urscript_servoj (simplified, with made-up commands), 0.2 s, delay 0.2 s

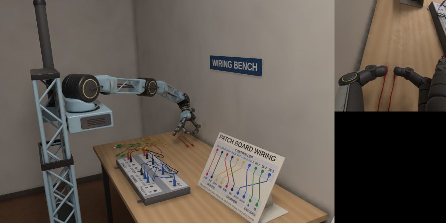R joints -31 94 0 23 -31 93 -146, 821 300 93, -11 -66 -75, -99 0 15, 15, tips 0 -20 158, 30 123 159, 0 18 160, -30 125 157. Torso joints 705. Base. Camera -149 -1488 765, 39 89 -24, 91 -41 -5
servoj([-0.5457, 1.6390, 0.0037, 0.3971, -0.5335, 1.6244, -2.5402])
rq_move(229)
set_thumb([0.000, -0.020, 0.158])
set_index([0.030, 0.123, 0.159])
set_middle([0.000, 0.018, 0.160])
set_ring([-0.030, 0.125, 0.157])
set_torso([0.705])
set_base([0.000, 0.000, 0.0000])

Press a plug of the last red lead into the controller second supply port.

servoj([-0.5460, 1.6244, -0.0011, 0.4146, -0.5289, 1.6225, -2.5399])
set_index([0.030, 0.125, 0.156])
set_ring([-0.030, 0.124, 0.157])
set_torso([0.657])
